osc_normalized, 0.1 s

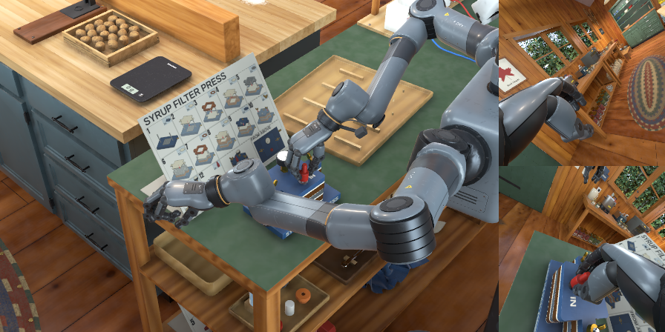R 465 98 139, 4 8 -100, 57 82 9, 13, tips 17 30 123, 25 62 124, 6 57 124, -13 38 60. L 547 507 269, 38 24 -89, -77 -45 -46, 40, tips 17 -18 124, 26 -75 125, 6 -75 124, -13 -40 66. Base. Camera -220 1238 1294, 46 -61 -65, -81 -58 -3

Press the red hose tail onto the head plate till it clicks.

[0.000, 0.000, 0.000, 0.000, 0.000, 0.000, 0.99, 0.000, 0.000, 0.000, 0.000, 0.000, 0.000, 0.000, 0.000, 0.000, 0.000, 0.000, 0.000, 0.000, 0.000, 0.000, 0.000, 0.000, 0.000, 0.16, 0.000, 0.000, 0.000, 0.000, 0.000, 0.000, 0.000, 0.000, 0.000, 0.000, 0.000, 0.000, 0.000, 0.000, 0.000]
